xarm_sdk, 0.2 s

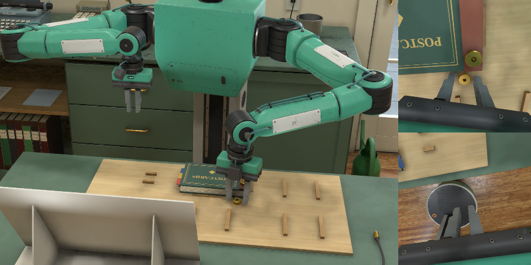R 382 -141 154, -1 0 -100, 18 -98 0, 15. L 568 226 27, 0 0 -100, 9 100 0, 36. Base. Camera 1910 500 915, -86 -24 -45, -28 96 2
right.set_servo_cartesian([381.7, -141.3, 153.8, 180.0, 0.3, 10.3])
right.set_gripper_position(117)
left.set_servo_cartesian([568.0, 226.3, 26.7, -179.9, -0.1, 174.9])
left.set_gripper_position(280)
base.move(0.0, 0.0, 0.0)

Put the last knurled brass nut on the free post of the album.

right.set_servo_cartesian([381.5, -141.3, 153.5, 180.0, 0.3, 10.3])
left.set_servo_cartesian([567.6, 225.8, 24.1, -179.9, -0.1, 174.9])
base.move(0.1, -0.1, 0.0)
